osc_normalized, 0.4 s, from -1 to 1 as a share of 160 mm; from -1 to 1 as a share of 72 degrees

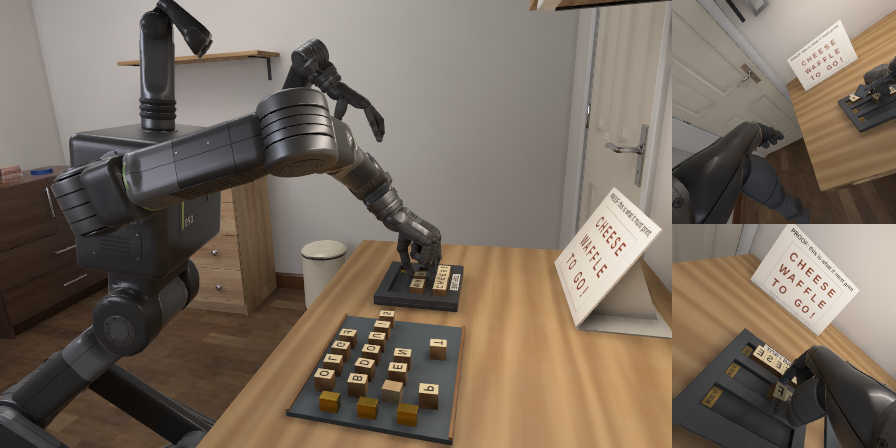R 539 28 45, 0 0 -100, 98 -18 0, 10, tips 15 29 124, 15 63 125, 7 45 63, -10 43 56, -22 42 51. L 390 320 282, 0 0 -100, -100 0 0, 96, tips 15 12 123, 21 -106 124, 4 -106 125, -13 -107 122, -28 -104 102. Base. Camera 508 -850 406, -14 95 -28, 99 14 -5

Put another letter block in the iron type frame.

[-0.011, -0.019, -0.018, 0.000, 0.000, 0.000, 0.76, -0.004, -0.068, 0.015, -0.007, 0.073, 0.020, 0.000, 0.000, 0.000, 0.000, 0.000, 0.000, 0.000, 0.000, 0.000, 0.000, 0.000, 0.000, 0.000, 0.000, 0.000, -1.00, 0.000, 0.000, 0.000, 0.000, 0.000, 0.000, 0.000, 0.000, 0.000, 0.000, 0.000, 0.000, 0.000, 0.000, 0.000, 0.000, 0.000, 0.000]
